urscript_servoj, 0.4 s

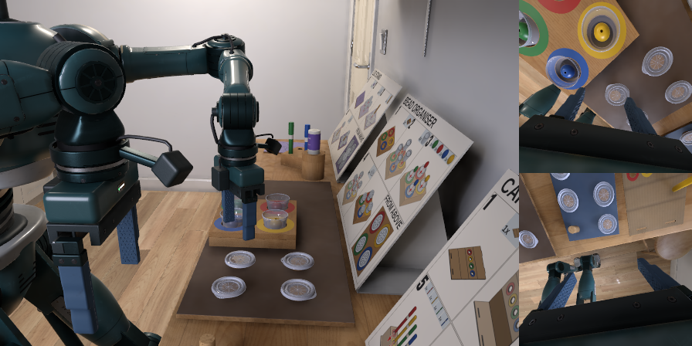R joints 112 85 -100 131 -81 97 -134, 315 -334 979, 1 1 -100, 0 -100 -1, 110. L joints 94 19 -103 102 -88 78 -65, 405 24 877, -1 0 -100, 54 -84 -1, 71. Torso joints 357. Base. Camera 499 -728 1240, -7 94 -33, 100 7 0
servoj([1.9502, 1.4875, -1.7503, 2.2896, -1.4189, 1.6893, -2.3320]) # right
rq_move(0) # right
servoj([1.6384, 0.3325, -1.7970, 1.7798, -1.5354, 1.3620, -1.1316]) # left
rq_move(90) # left
set_torso([0.357])
set_base([0.000, 0.000, 0.0000])

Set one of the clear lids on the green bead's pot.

servoj([1.9487, 1.4878, -1.7513, 2.2901, -1.4203, 1.6872, -2.3319]) # right
servoj([1.5745, 0.2262, -1.8138, 1.6663, -1.5802, 1.3295, -0.8675]) # left
set_torso([0.358])
